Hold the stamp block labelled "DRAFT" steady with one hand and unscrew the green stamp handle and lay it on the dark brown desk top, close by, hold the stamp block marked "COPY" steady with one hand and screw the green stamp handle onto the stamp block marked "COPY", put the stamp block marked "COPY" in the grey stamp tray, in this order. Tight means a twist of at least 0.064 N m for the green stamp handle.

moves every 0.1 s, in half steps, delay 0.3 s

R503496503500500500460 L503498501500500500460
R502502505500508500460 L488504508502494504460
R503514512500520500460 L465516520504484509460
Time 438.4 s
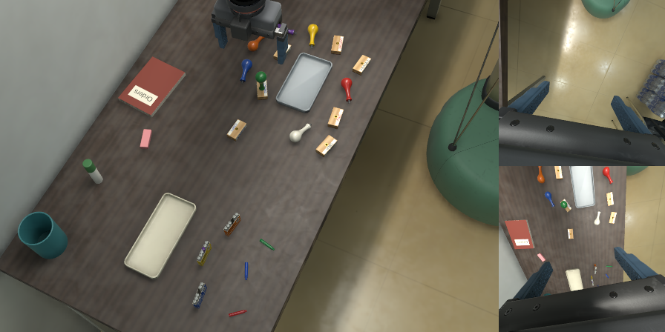C562 R487730429500600500593500463110e515698551 L614739357500600500593500463110e738701342

R503528521500534500464 L438530532507472516460
R502540528500546500500 L413544546512460523471e447532493
R503546531500554500500 L402550551516454526500
R503544531500556500500 L400548551518454525500
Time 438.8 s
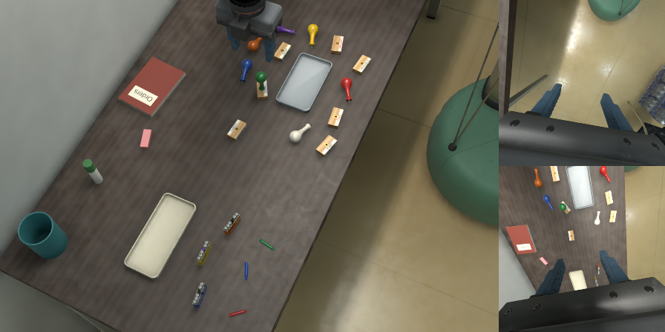C562 R488732430500600500589500454051e514699552 L608741360496600502596505471060e736702341

R505544531500556500500 L400548551520454526500
R505544531501554502500 L399548552525456526500e435550496
R506546532501554502500 L400548551526456523500
R504544533500556500500 L400548550528456523500
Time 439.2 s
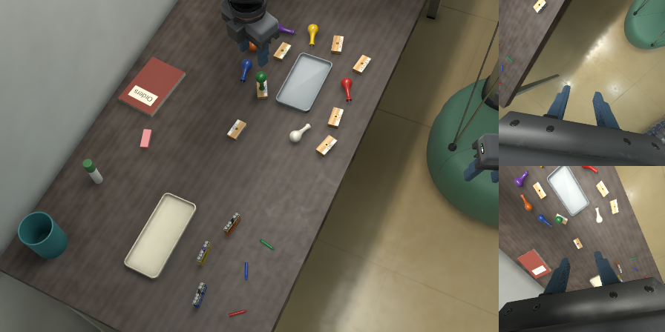C562 R487742436500600500564500423044e514707558 L587752370477597509597523505041e725708340

R504544533500556500500 L399548552530458522500
R503544531500556500500e516482521 L399548552532460523500
R503544531500554500500 L400546551534460522500e430560510
R503544531500554500500 L400546550538462520500e427564513
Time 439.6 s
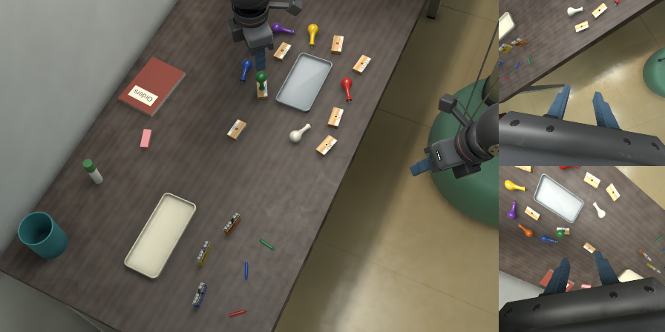C562 R488752442500600500533500405044e515711565 L568762380460590516587532536041e713717340

R503544531500554500500 L399546552539464518500
R503546531500556500500 L398548550540464517500
R503546531498556501500 L400548550541466519500
R503544531498556501500 L403552548543468518500
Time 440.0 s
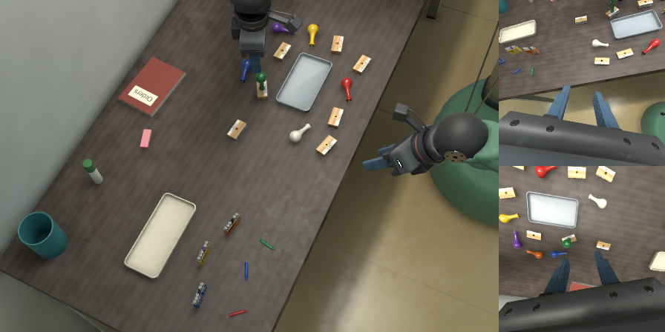C562 R488764449500600500487500401044e520705571 L543774392440577524565528571041e699729342

R505540531500552500500 L415558540538474516500
R503538531500550500500 L425568534529480511500
R503530527500540500500 L445560525519488507500
R503518521500530500500 L463544519e460544527
